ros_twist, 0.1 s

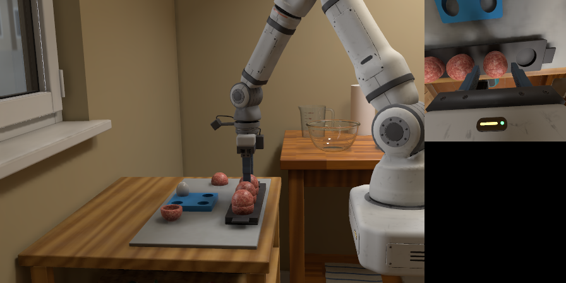R 432 -214 83, 1 0 -100, 1 -100 0, 63. Base. Camera 267 1190 440, 18 -97 -18, -98 -18 -4

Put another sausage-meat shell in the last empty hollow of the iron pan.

twist: {linear: {x: 0.052, y: 0.049, z: 0.080}, angular: {x: 0.00, y: 0.00, z: 0.00}}
gripper: {position: 0.068}
cmd_vel: {linear: {x: 0.000, y: 0.000}, angular: {z: 0.00}}
